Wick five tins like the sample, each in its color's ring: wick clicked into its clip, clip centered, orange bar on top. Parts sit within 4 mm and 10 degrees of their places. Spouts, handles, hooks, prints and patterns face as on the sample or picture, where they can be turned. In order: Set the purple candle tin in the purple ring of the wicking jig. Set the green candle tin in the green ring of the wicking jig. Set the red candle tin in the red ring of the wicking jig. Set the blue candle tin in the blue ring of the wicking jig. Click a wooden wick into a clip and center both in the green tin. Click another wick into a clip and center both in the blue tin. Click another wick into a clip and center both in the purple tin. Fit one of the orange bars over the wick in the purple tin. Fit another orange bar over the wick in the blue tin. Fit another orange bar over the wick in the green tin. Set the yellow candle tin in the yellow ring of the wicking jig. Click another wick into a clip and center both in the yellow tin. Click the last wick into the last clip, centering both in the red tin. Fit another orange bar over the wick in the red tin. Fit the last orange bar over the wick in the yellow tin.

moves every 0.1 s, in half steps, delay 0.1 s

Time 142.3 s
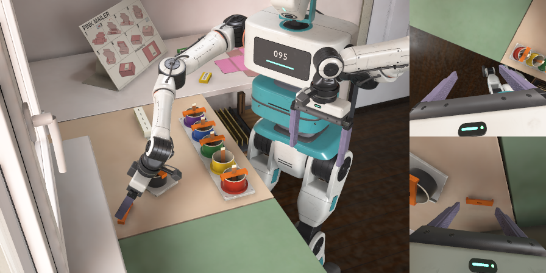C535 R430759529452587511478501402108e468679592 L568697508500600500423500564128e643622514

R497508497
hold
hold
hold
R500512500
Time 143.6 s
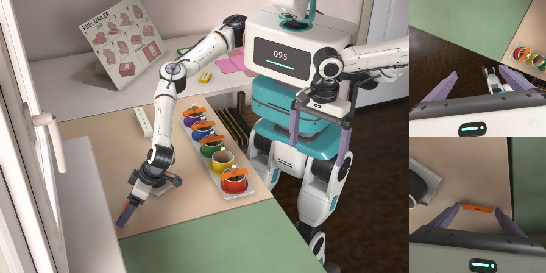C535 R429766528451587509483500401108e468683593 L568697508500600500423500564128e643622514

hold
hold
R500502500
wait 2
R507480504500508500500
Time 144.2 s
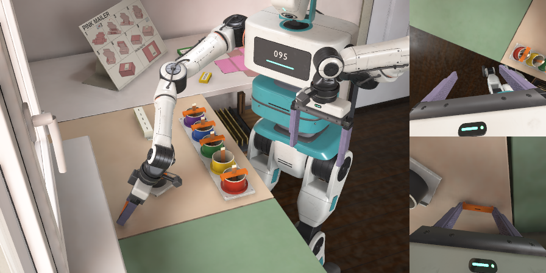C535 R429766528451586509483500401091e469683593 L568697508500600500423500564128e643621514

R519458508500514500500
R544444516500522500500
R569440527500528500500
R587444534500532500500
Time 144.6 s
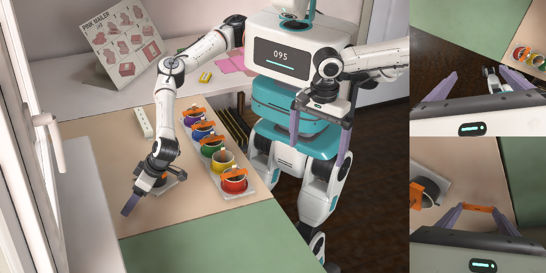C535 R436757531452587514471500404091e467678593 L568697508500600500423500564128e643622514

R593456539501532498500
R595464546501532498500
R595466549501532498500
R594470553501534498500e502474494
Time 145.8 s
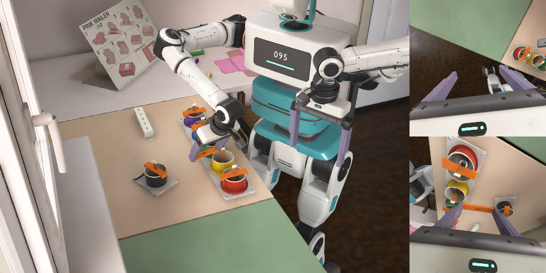C535 R494738568473587542415499447091e467655593 L568697508500600500423500564128e643622514

R568510571501530498500
R548520551503524497500
R528526532501516498500
R512520513501508498500
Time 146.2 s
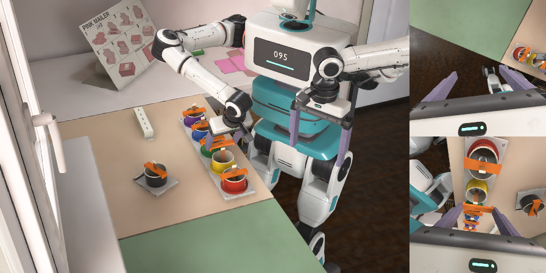C535 R507741581482586547407500464091e465656595 L568697508500600500423500564128e643621514

R503510503
R501504498
hold
hold
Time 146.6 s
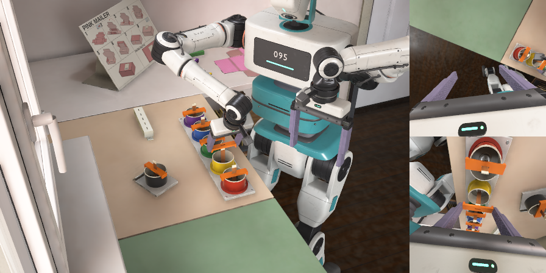C535 R508743582483586547406500466091e465658595 L568697508500600500423500564128e643621514

hold
R500504500
R500510500
R500512500
R500510500
R500510500
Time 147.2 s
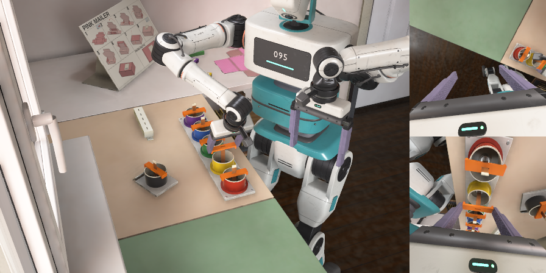C535 R508745582483586547406500466091e465659595 L568697508500600500423500564128e643621514

R500512500
R500512500
R500512500
R500512500
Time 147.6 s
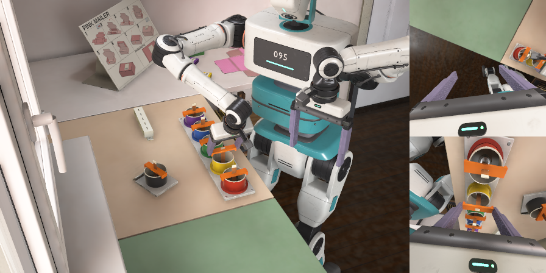C535 R508747582483586548406500466091e465661594 L568697508500600500423500564128e643621514

R500510500
R500510500
R500512500
R500512500
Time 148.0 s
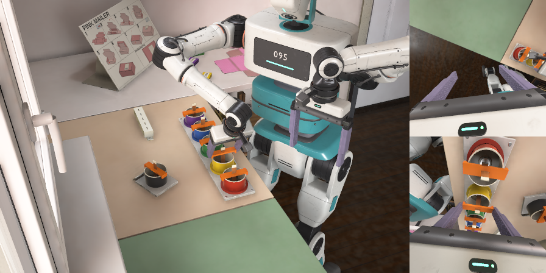C535 R508750582483586547406500466091e465662594 L568697508500600500423500564128e643621514

R500512500
R500510500
R500510500
R500510500
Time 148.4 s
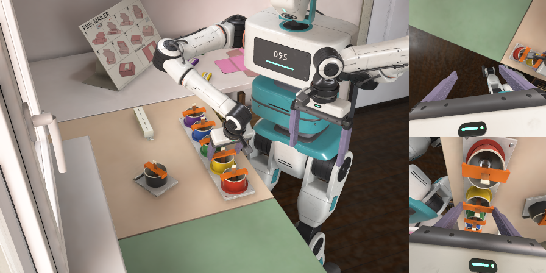C535 R508752582483586547406500466091e466664594 L568697508500600500423500564128e643621514

R500508500
R500504500500500500512
hold
hold
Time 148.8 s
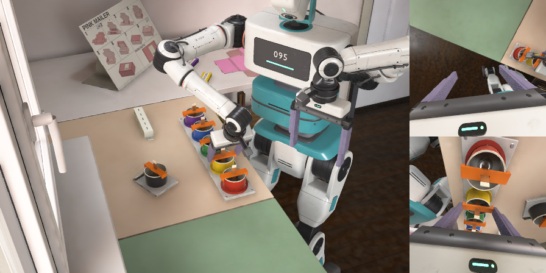C535 R508754582483586547406500466091e466665593 L568697508500600500423500564128e643621514

hold
hold
hold
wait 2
R500478500
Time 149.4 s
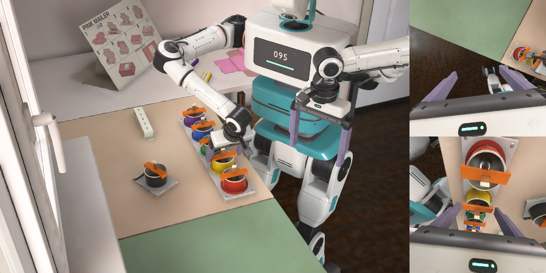C535 R508754582483586547406500466103e466665593 L568697508500600500423500564128e643621514

R500454500
R500430500
R502416501
R509410511
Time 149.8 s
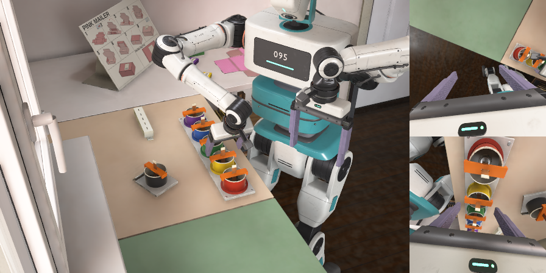C535 R508745582483587547406500466103e465659595 L568697508500600500423500564128e643621514

R519412521e501442514
R522430527e504452511
R521452525
R511476515
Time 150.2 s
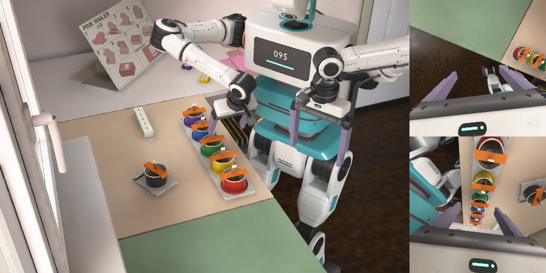C535 R511726586483587547406500466103e465648598 L568697508500600500423500564128e643621514

R503494505
hold
hold
hold
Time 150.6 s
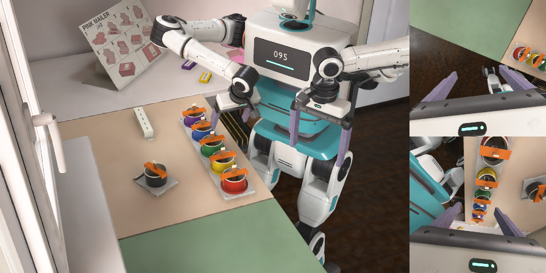C535 R512723588483586547406500466103e465646599 L568697508500600500423500564128e643621514

hold
hold
hold
hold
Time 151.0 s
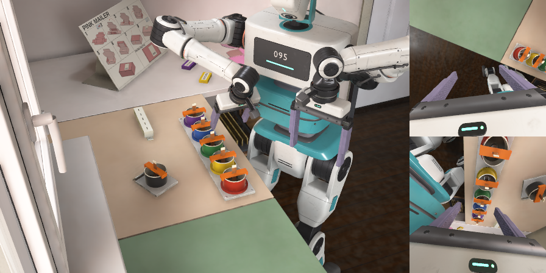C535 R512724588483586547406500466103e465646598 L568697508500600500423500564128e643621514

hold
hold
hold
hold
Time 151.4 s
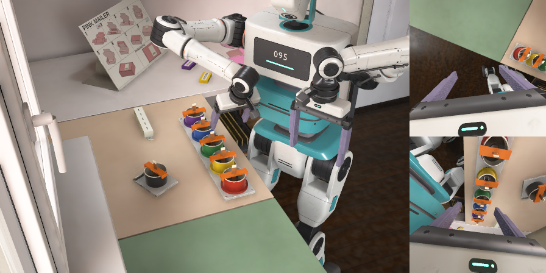C535 R512724588483586547406500466103e465646598 L568697508500600500423500564128e643621514

done
